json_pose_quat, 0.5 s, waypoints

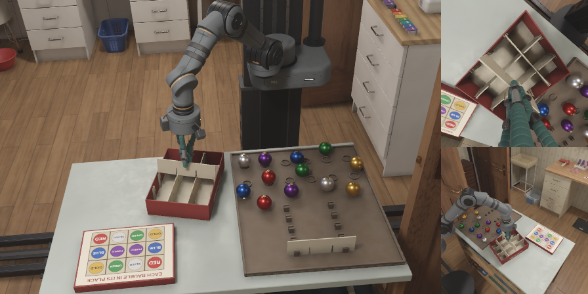R 503 -358 123, -1 -4 -100, -97 25 0, 8. Base. Camera 1797 -290 1164, -79 3 -61, 7 100 -4
{"arm": {"position": [0.503, -0.358, 0.123], "rotation": [0.016, 0.611, -0.792, 0.015], "gripper": 0.008}, "base": [0.000, 0.000, 0.000]}

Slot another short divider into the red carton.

{"arm": {"position": [0.502, -0.361, 0.090], "rotation": [-0.004, 0.611, -0.792, 0.000], "gripper": 0.007}}
